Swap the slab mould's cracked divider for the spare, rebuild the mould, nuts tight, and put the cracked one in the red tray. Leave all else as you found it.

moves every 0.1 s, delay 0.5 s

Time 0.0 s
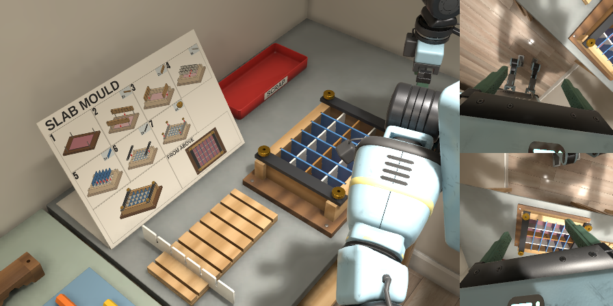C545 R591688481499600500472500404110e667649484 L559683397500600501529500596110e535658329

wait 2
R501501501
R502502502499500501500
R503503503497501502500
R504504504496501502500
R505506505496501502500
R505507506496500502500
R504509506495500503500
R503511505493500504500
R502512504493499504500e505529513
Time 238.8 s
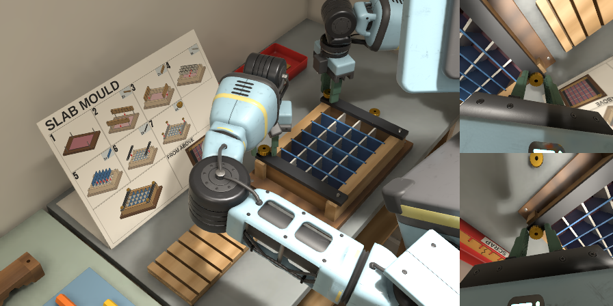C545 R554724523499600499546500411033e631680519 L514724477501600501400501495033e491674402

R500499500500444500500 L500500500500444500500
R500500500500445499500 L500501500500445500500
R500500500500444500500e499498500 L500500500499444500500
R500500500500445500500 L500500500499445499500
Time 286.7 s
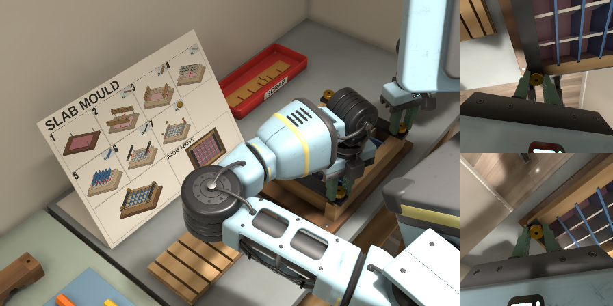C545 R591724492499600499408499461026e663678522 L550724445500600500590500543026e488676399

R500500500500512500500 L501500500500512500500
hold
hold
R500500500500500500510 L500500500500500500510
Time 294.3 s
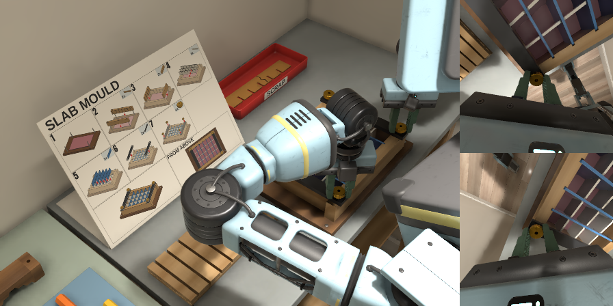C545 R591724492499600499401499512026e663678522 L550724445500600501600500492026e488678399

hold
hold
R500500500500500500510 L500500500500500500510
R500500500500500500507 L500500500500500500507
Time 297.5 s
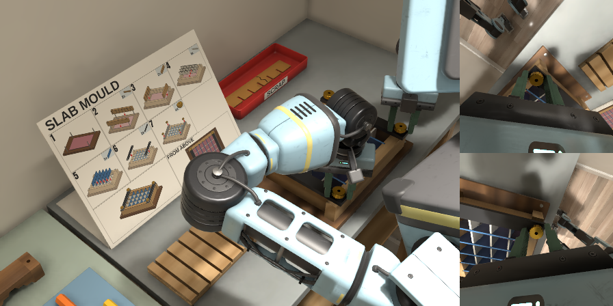C545 R591724492499600499599501488033e662683522 L550724445500600501400500508033e489666397

R500500500500444500500 L500500500500444500500
R500500500500445500500 L500500499500445500500
R500500500500450500500e500501500 L500500500500449500500
R500500500500469500500 L500500500500468500500
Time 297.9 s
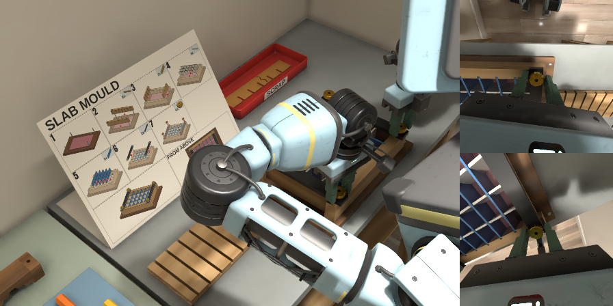C545 R591724492499600499576501565033e661684522 L550724445500600501427501432033e490662396

R500500500500488500500 L500500500500488500500
L500500500
hold
R500500500500500500467 L500500500499500500467
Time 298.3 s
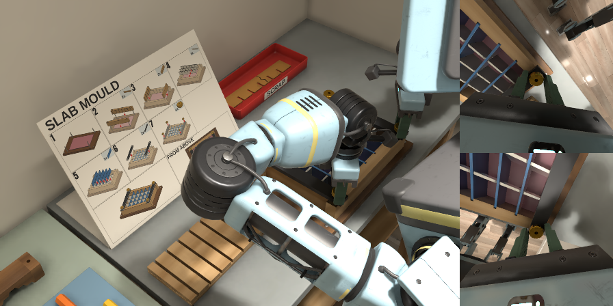C545 R591725492499600500503500600033e661686522 L550724445500600501501501400033e491657396

hold
hold
hold
R500500500500504500500 L500500500500504500500
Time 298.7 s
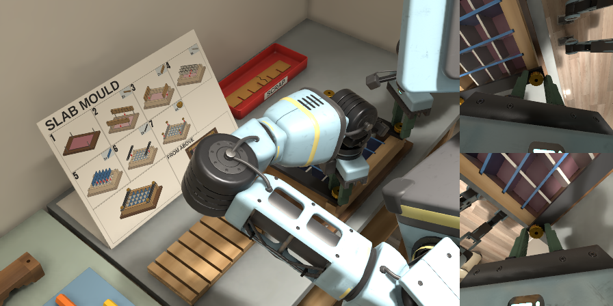C545 R591724492499600500475500597033e661686522 L550724445500600501530501404033e492656395

R500500500500523500500 L500500500500523500500
R500500500500543500500 L500500500500543500500e498507501
R500500500500553500500e501495500 L500500500501553500500
R500500500500554500500 L500500500501554500500
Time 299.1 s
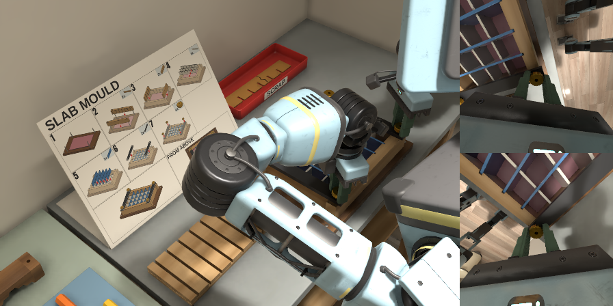C545 R591724492499600500475500597026e661686522 L550724445500600500530500405026e492656396

R500500500500555500500 L500500500500555500500
R500500500500556500500 L500500500500556500500
R500500500500556500500e501496500 L500500500500556499500e497509500
R500500500500555500500 L500500500500555499500
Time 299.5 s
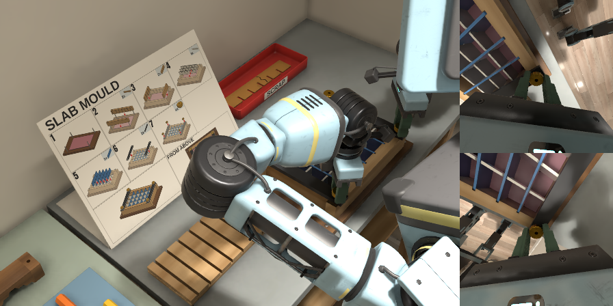C545 R591724492499600500508500600026e661685522 L550724445500600500497500400026e491657396

R500500500500556500500 L500500500500555500500
R500500501500556500500e502496500 L500500500500556500500
R500500501500556500500 L500500500500556499500
R500500501501556500500 L500500500500556499500e499506500
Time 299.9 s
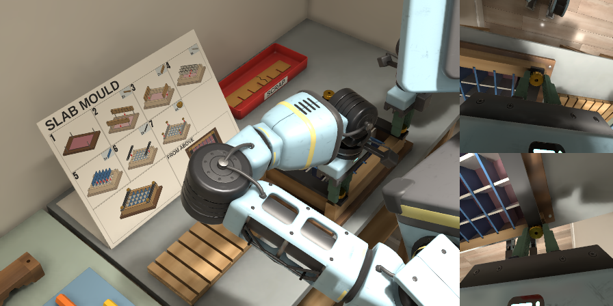C545 R591725492499600499578501562026e661684522 L550724445500600500425500434026e490662397

R500500501501556500500 L500500500500556499500
R501500500500555500500e500495499 L500500500500555500500
R501500500500556500500 L500500500500555500500
R501500500501556500500 L500500500500556500500
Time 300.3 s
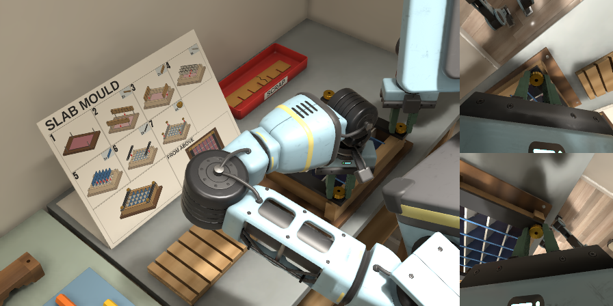C545 R591725492499600499600501495026e661683522 L550724446500600500400500500026e489666397

R501500500501556500500e501496500 L500500500500556500500
R501500500500556500500 L500500500500556500500
R501500500500556500500 L500500500500556500500e499505500
R501500500500556500500 L500500500500556500500
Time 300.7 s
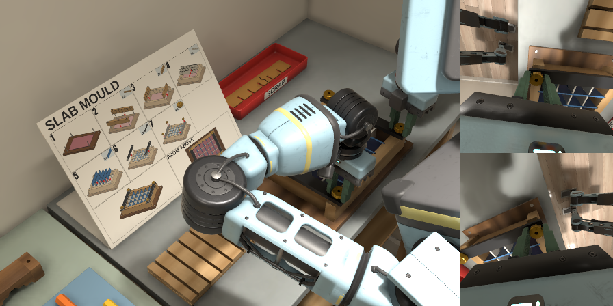C545 R591725492499600499556500417026e662682522 L550724445500600501441499581026e489669398

R501500500500556500500 L500500500500556500500
R501500500500556500500e500494499 L500500500500556500500
R501500500500555500500 L500500500500556500500e499505500
R501500500500556500500 L500500500500556500500
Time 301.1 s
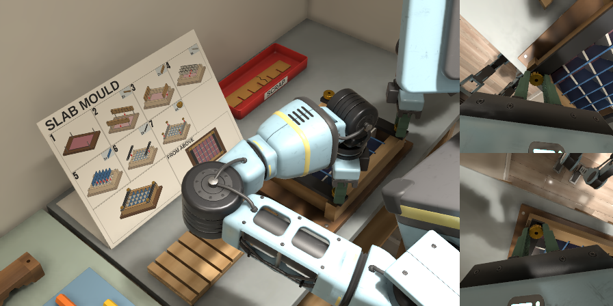C545 R591725492499600499476499403026e662680522 L550724445500600501519499598026e488673398

R501500500500555500500 L500500500500555500500
R500500500500555500500 L500500500500555500500e501503501
R500500500500555500500 L500500500500555500500
R500500500500551500500 L500500500500551500500
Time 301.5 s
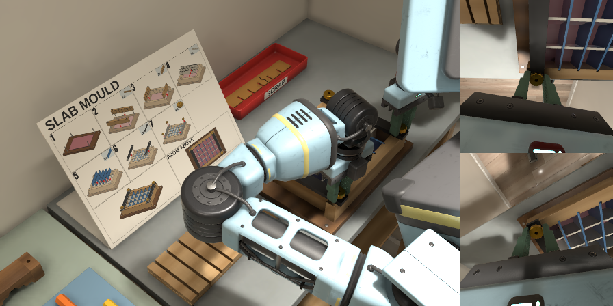C545 R591725492499600499417498444026e662679522 L550724445500600501580500561026e488676399

R500500500500532500500 L500500500500532500500
R500500500500512500500 L500500500500512500500
hold
hold
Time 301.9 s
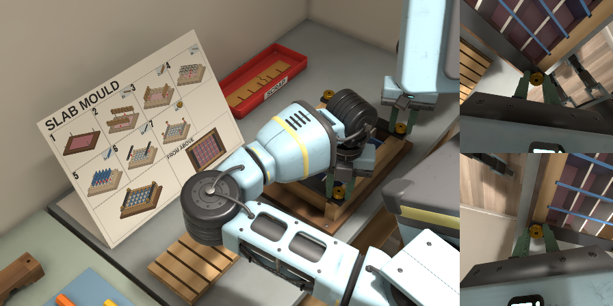C545 R591725492499600499402499522026e663677522 L550724445500600501598500483026e488678399

R500500500500500500510 L500500500500500500510
R500500500500500500507 L500500500500500500507
hold
hold
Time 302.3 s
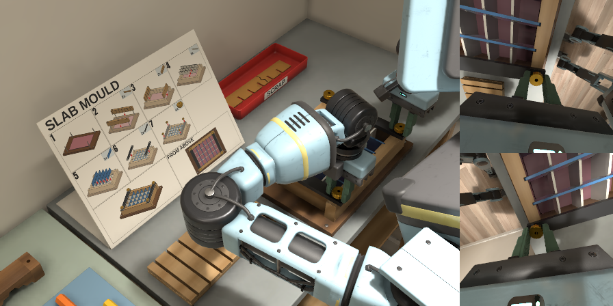C545 R591725492499600499432500573026e663677522 L550724445500600501572500431026e488680399

R500500500500497500500 L500500500500497500500
R500500500500482500500e501497500 L500500500500483500500
R500500500500464500500 L500500500500467500500
R500500500500453499500 L500500500500454500500e500493499
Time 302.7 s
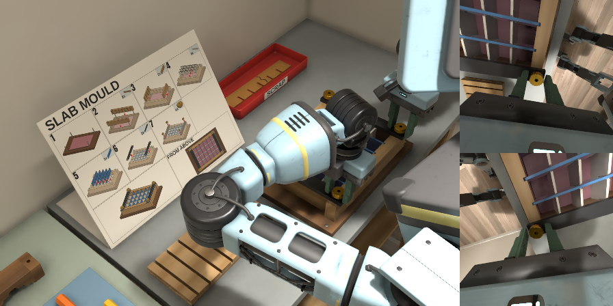C545 R591725492499600499432500573033e663677522 L550724445500600501572500430035e488680399

R500500500500447499500 L500500500500447500500
R500500500500444500500 L500500500500445500500
R500500500500444500500 L500500500500445500500e500493499
R500500500500445500500 L500499500500444500500
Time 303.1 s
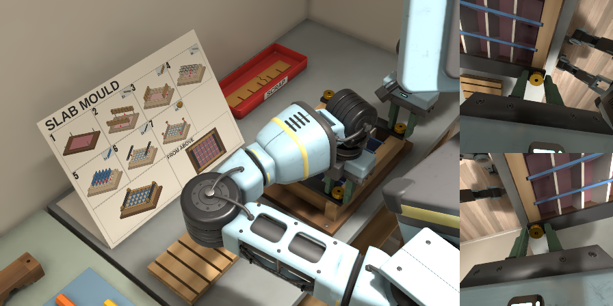C545 R591725492499600499428500570033e663677522 L550724445500600501575500434033e488680399

R500500500500444500500e500500500 L500500500500444500500
R500500500500444500500 L500501500500444499500
R500500500500445500500 L500500500500445500500e500491498
R500500500500444500500 L500499500500444500500
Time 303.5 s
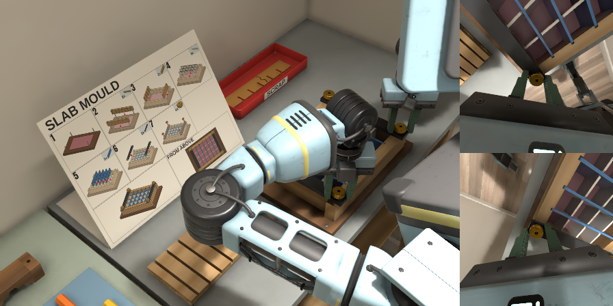C545 R591725492499600499400499495033e662678522 L550724445500600501600500508033e488677399

R500500500500444499500 L500500500500444500500
R500501500500444499500 L500501500500444500500
R500500500500444500500 L500499500500444500500e500492499
R500500500500445500500 L501500500500444500500
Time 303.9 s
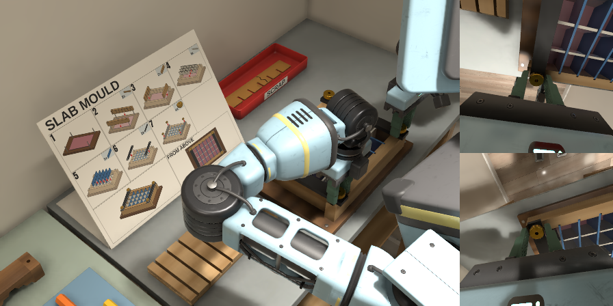C545 R591725492499600500429499430033e662679522 L550725445500600501570500572033e488675398

R500499500500445500500e499500500 L500500500500445500500
R500499500500449500500 L500499500500451500500
R500501500500456500500 L500500500500458500500e500492498
R500501500500474500500 L500500500500475500500
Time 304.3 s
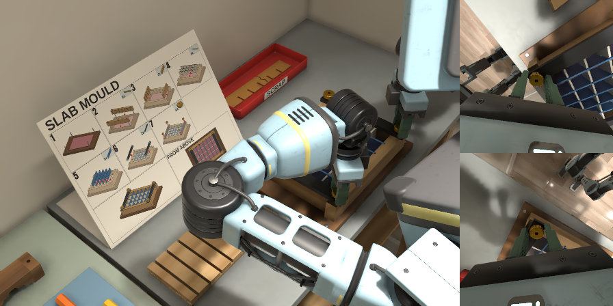C545 R591725492499600500514500401033e662681522 L550724445500600501483499599033e488672398

R500500500500491500500
L500501500500499500500
hold
R500500500500500500467 L500500500500500500467
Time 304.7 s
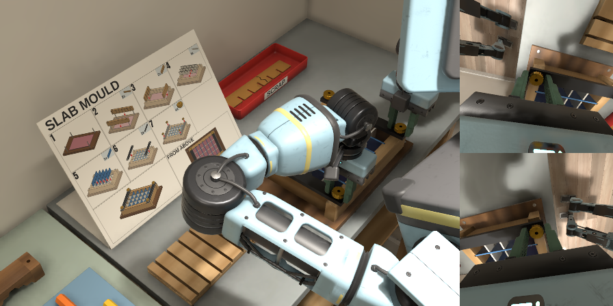C545 R591724492499600500575501434033e662682522 L550724446500600501423500564033e489669398

hold
hold
hold
R500500500500503500500 L500500500500503500500
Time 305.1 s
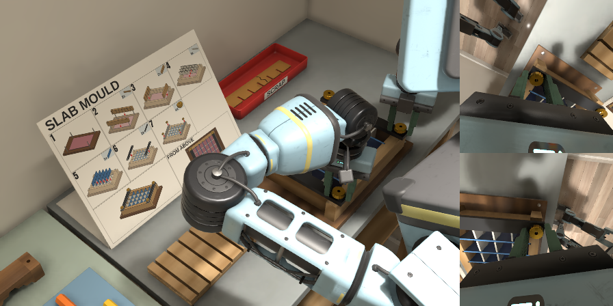C545 R591725492499600499592501461033e662682522 L550724445500600501407500538033e489667397

R500500500500514500500 L500500500500513500500
R500500500500528500500 L500500500500527500500
R500500500500542500500 L500500500500541500500
R500500500500551500500e501496500 L500500500500550500500e499505500
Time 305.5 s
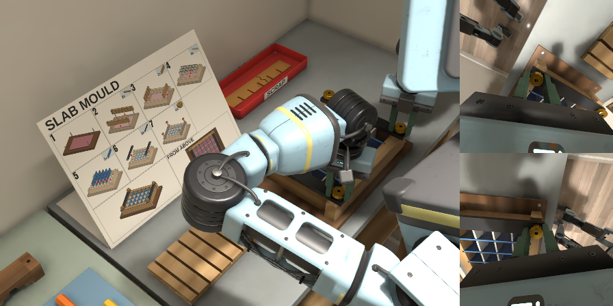C545 R591725492499600499592501461026e662682522 L550724445500600501407500538026e489667397

R500500500500555500500 L500500500500554500500
R500500500500555500500 L500500500500555500500
R500500500500555500500e501496500 L500500500500556500500
R500500500500555500500 L500500500500556500500e499505500
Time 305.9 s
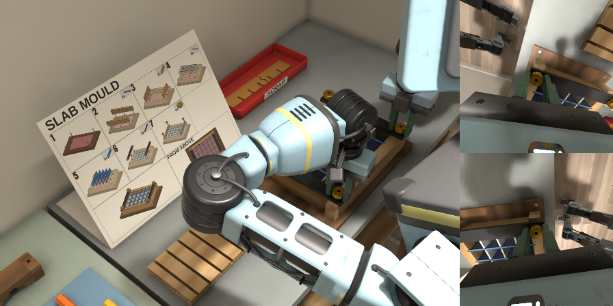C545 R591725492499600499582501443026e662682522 L550724445500600501417500556026e489669397

R500500500500556500500 L500500500500555500500
R500500500500556500500 L500500500500556500500
R500500500500555500500 L500500500500556500500
R500500500500556500500 L500500500500556500500
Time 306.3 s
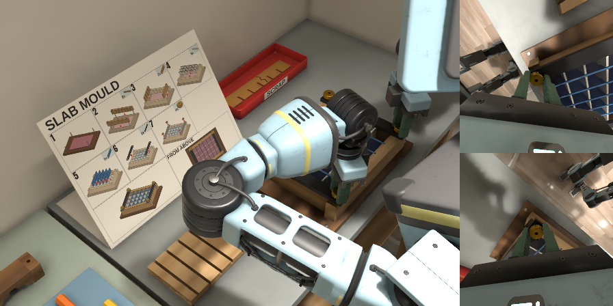C545 R591725492499600499507499400026e662681522 L550724445500600501491499600026e489672398

R500500500500557500500e501495500 L500500500500556500500e500504501
R500500500500555500500 L500500500500555500500
R500500500500548500500 L500500500500547500500
R500500501500538500500 L500500500500536500500
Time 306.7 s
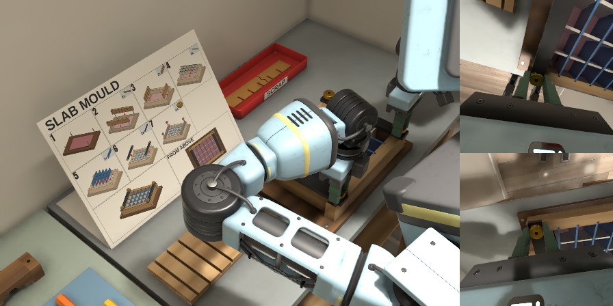C545 R591725492499600499431499427026e662679522 L550725445500600501567500574026e488675398

R500500501500523500500 L500500500500521500500
L500500500500508500500
hold
hold
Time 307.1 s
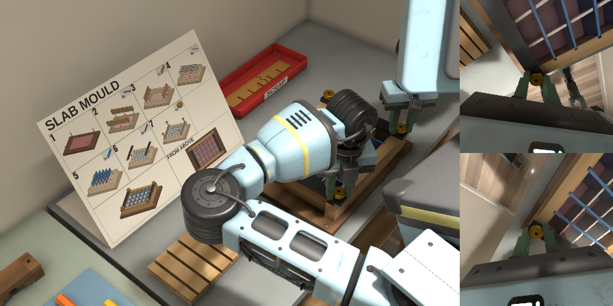C545 R591725491499600499400499498027e662678522 L550725445500600501600500505026e488677399

hold
R500500500500515500500 L500500500500515500500
R500500500500529500500e499495499 L500500500500530500500e500501500
R500500500500535500500 L500500500500536500500
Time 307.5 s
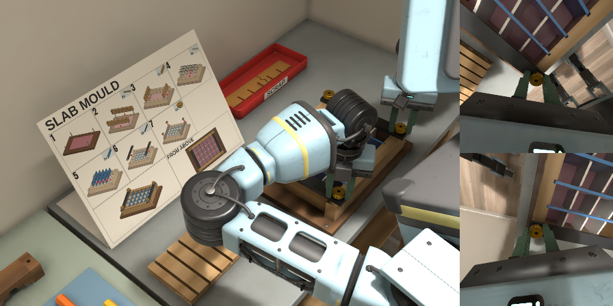C545 R591725492499600499403499525026e663678522 L550725446500600501598500480026e488679399

R500500500500534500500 L500500500500533500500
R500500500500522500500 L500500500500522500500
R500500500500509500500 L500500500500509500500
hold
hold
